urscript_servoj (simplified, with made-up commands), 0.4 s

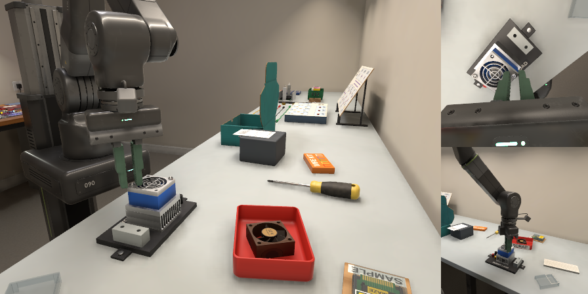R joints 9 31 104 0 45 -166, 448 -127 897, 1 0 -100, -39 -92 0, 14. Torso joints 438. Camera 853 -383 1089, -60 75 -29, 78 62 -1
servoj([0.1541, 0.5475, 1.8100, -0.0035, 0.7770, -2.8890])
rq_move(223)
set_torso([0.438])

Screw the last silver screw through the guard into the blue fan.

servoj([0.1556, 0.5485, 1.8067, -0.0012, 0.7833, -2.9402])
rq_move(255)
